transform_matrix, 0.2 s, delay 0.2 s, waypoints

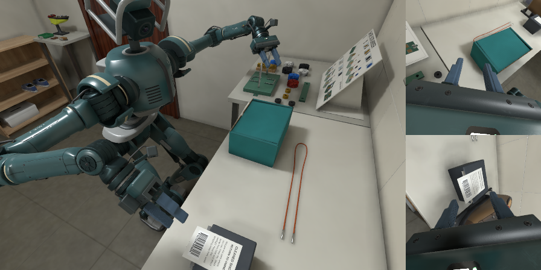R 450 -426 143, 79 3 -61, 61 1 79, 66. L 475 310 218, 61 -57 -56, -69 -73 0, 42. Base. Camera 633 -601 582, -38 67 -64, 89 46 -4
right matrix: -0.028 0.607 0.794 0.450 1.000 0.012 0.026 -0.426 0.006 0.794 -0.607 0.143; gripper: 0.066
left matrix: 0.403 -0.686 0.605 0.475 -0.383 -0.727 -0.570 0.310 0.831 -0.002 -0.556 0.218; gripper: 0.042
base: 0.000 0.000 0.000

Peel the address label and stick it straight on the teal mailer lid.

right matrix: -0.035 0.609 0.792 0.486 0.999 0.017 0.031 -0.427 0.005 0.793 -0.609 0.098; gripper: 0.050
left matrix: 0.410 -0.676 0.612 0.475 -0.380 -0.737 -0.560 0.310 0.829 -0.003 -0.559 0.218
